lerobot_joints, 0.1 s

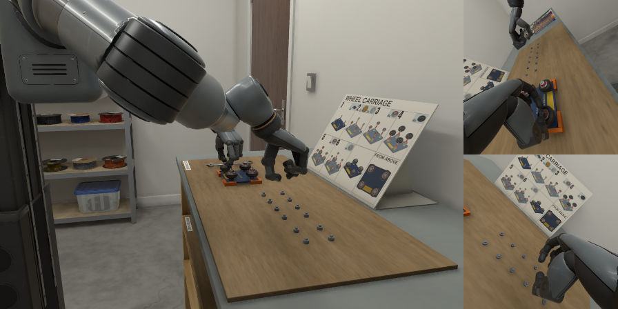R joints 38 60 -69 124 20 -63 73, 510 -110 998, 0 0 -100, 98 19 0, 8, tips 17 29 108, 25 64 109, 6 43 75, -13 40 66. L joints 8 75 -36 121 82 -42 -34, 439 241 948, 0 1 -100, -41 91 1, 6, tips 17 -30 107, 25 -62 109, 6 -43 70, -13 -41 61. Torso joints 809. Base. Camera 243 -835 1243, 19 95 -23, 98 -19 0
{"right_j1.pos": 38.3, "right_j2.pos": 60.3, "right_j3.pos": -69.3, "right_j4.pos": 123.6, "right_j5.pos": 20.3, "right_j6.pos": -63.1, "right_j7.pos": 72.6, "right_grip.pos": 9, "right_thumb_x.pos": 17.3, "right_thumb_y.pos": 28.8, "right_thumb_z.pos": 107.9, "right_index_x.pos": 25.5, "right_index_y.pos": 63.7, "right_index_z.pos": 109.2, "right_middle_x.pos": 5.6, "right_middle_y.pos": 43.5, "right_middle_z.pos": 74.6, "right_ring_x.pos": -13.1, "right_ring_y.pos": 40.3, "right_ring_z.pos": 66.4, "left_j1.pos": 8.0, "left_j2.pos": 75.4, "left_j3.pos": -36.4, "left_j4.pos": 121.2, "left_j5.pos": 81.8, "left_j6.pos": -41.9, "left_j7.pos": -33.7, "left_grip.pos": 6, "left_thumb_x.pos": 17.4, "left_thumb_y.pos": -30.3, "left_thumb_z.pos": 106.9, "left_index_x.pos": 25.3, "left_index_y.pos": -61.8, "left_index_z.pos": 108.6, "left_middle_x.pos": 5.6, "left_middle_y.pos": -42.9, "left_middle_z.pos": 70.2, "left_ring_x.pos": -13.3, "left_ring_y.pos": -41.5, "left_ring_z.pos": 61.0, "t1.pos": 809.0, "forward.pos": 0.0, "left.pos": 0.0, "turn_left.pos": 0.0}

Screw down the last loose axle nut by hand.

{"right_j1.pos": 38.3, "right_j2.pos": 60.4, "right_j3.pos": -69.3, "right_j4.pos": 123.7, "right_j5.pos": 20.2, "right_j6.pos": -63.1, "right_j7.pos": 72.6, "right_grip.pos": 9, "right_thumb_x.pos": 16.6, "right_thumb_y.pos": 28.1, "right_thumb_z.pos": 108.0, "right_index_x.pos": 24.9, "right_index_y.pos": 63.8, "right_index_z.pos": 109.1, "right_middle_x.pos": 5.6, "right_middle_y.pos": 43.5, "right_middle_z.pos": 74.7, "right_ring_x.pos": -13.2, "right_ring_y.pos": 40.3, "right_ring_z.pos": 66.5, "left_j1.pos": -4.2, "left_j2.pos": 71.0, "left_j3.pos": -31.0, "left_j4.pos": 126.5, "left_j5.pos": 51.0, "left_j6.pos": -38.7, "left_j7.pos": 1.8, "left_grip.pos": 6, "left_thumb_x.pos": 17.4, "left_thumb_y.pos": -30.3, "left_thumb_z.pos": 107.9, "left_index_x.pos": 25.1, "left_index_y.pos": -62.0, "left_index_z.pos": 108.5, "left_middle_x.pos": 5.6, "left_middle_y.pos": -43.4, "left_middle_z.pos": 73.3, "left_ring_x.pos": -13.3, "left_ring_y.pos": -40.5, "left_ring_z.pos": 66.0, "t1.pos": 809.4, "forward.pos": 0.1, "left.pos": 0.0, "turn_left.pos": 0.0}
